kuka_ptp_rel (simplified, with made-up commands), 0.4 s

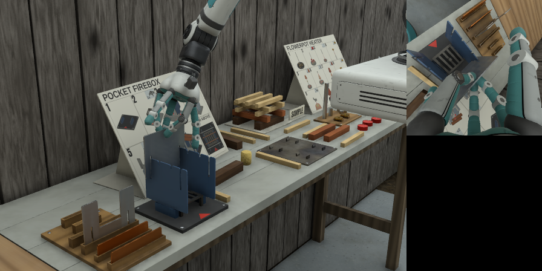R joints -20 43 102 56 38 -29, 551 319 196, -3 53 -85, 100 5 -1, 1, tips 0 -7 146, 96 -31 142, 6 7 147, -6 7 147, -89 -29 145. Torso joints 867. Base. Camera -364 1114 596, 67 -67 -32, -71 -70 -1

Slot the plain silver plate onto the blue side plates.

PTP_REL {A1 -0.16, A2 5.79, A3 -1.75, A4 4.72, A5 -2.19, A6 -5.72}
GRIP(0.0)
